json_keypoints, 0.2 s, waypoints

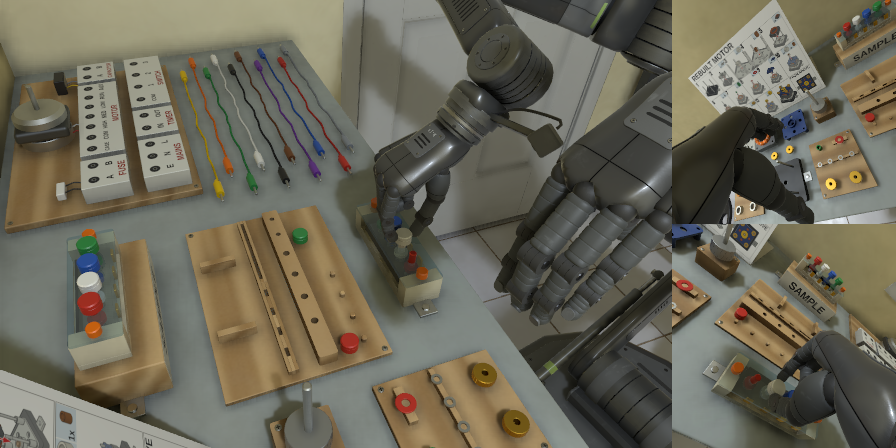R 498 -213 66, 5 0 -100, 98 -17 5, 8, tips 15 30 124, 15 61 126, 6 45 63, -10 43 56, -22 42 51. L 531 12 240, 0 0 -100, -100 0 0, 96, tips 15 12 123, 21 -106 124, 4 -106 125, -13 -107 122, -28 -104 102. Camera 825 158 517, -39 -63 -67, -86 51 2
{"right": {"points": [492.1, -212.4, 185.5, 484.5, -210.6, 64.9, 511.9, -215.3, 66.3], "thumb": [15.0, 29.8, 124.2], "index": [15.5, 60.6, 125.5], "middle": [6.1, 44.6, 63.0], "ring": [-9.8, 42.9, 55.5], "little": [-22.2, 41.9, 51.1]}, "left": {"points": [531.0, 11.5, 360.0, 472.7, 11.8, 240.2, 588.7, 11.8, 239.9], "thumb": [15.0, 12.0, 123.1], "index": [21.1, -105.6, 124.2], "middle": [3.9, -106.2, 125.3], "ring": [-12.6, -106.9, 121.5], "little": [-28.2, -104.4, 102.2]}}

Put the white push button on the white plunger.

{"right": {"points": [492.1, -212.4, 185.6, 488.3, -211.3, 65.3, 508.0, -214.7, 66.3], "thumb": [15.0, 31.8, 123.2], "index": [15.5, 58.6, 124.5], "middle": [6.0, 44.7, 63.0], "ring": [-9.9, 43.1, 55.2], "little": [-21.9, 42.0, 51.3]}, "left": {"points": [531.0, 11.6, 360.1, 472.7, 11.9, 240.3, 588.7, 11.9, 239.9]}}
